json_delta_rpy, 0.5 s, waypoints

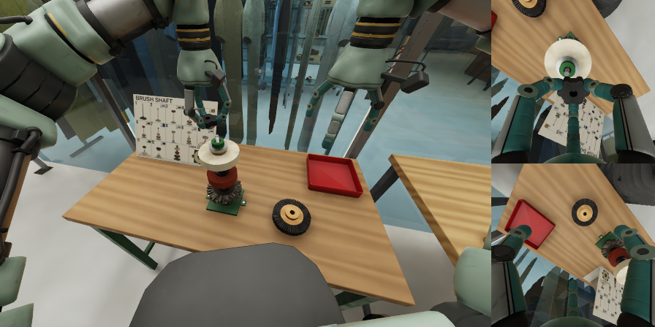R 412 -253 363, 0 0 -100, 14 99 0, 135, tips 0 -76 147, 65 38 147, -65 38 147. L 494 36 353, 0 0 -100, -82 57 0, 32, tips 0 24 146, 20 -12 146, -22 -12 146. Base. Head -7 43. Camera 107 -13 555, 72 -9 -69, -12 -99 0

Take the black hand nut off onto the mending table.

{"right": {"position": {"x": 26.6, "y": 113.2, "z": -25.1}, "rotation": {"roll": -0.2, "pitch": 0.2, "yaw": -1.0}, "thumb": {"thumb_x": 0.0, "thumb_y": 0.5, "thumb_z": 0.9}, "index": {"index_x": 0.3, "index_y": 0.2, "index_z": -0.1}, "middle": {"middle_x": -0.3, "middle_y": 0.2, "middle_z": -0.1}}, "left": {"position": {"x": 16.0, "y": 60.1, "z": -6.0}, "rotation": {"roll": -0.1, "pitch": 0.1, "yaw": -22.2}, "grip": 0.12, "thumb": {"thumb_x": 0.0, "thumb_y": -24.3, "thumb_z": -12.0}, "index": {"index_x": -26.4, "index_y": 17.9, "index_z": -18.1}, "middle": {"middle_x": 28.0, "middle_y": 19.2, "middle_z": -19.1}}}
